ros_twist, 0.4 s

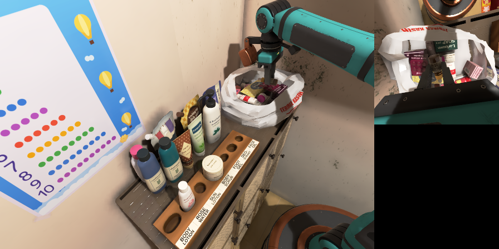R 533 -229 141, -11 0 -99, -2 100 0, 23. Camera 306 447 601, 52 -48 -71, -76 -64 -13

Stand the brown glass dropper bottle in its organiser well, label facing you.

twist: {linear: {x: 0.002, y: 0.000, z: 0.001}, angular: {x: 0.00, y: 0.00, z: 0.00}}
gripper: {position: 0.000}
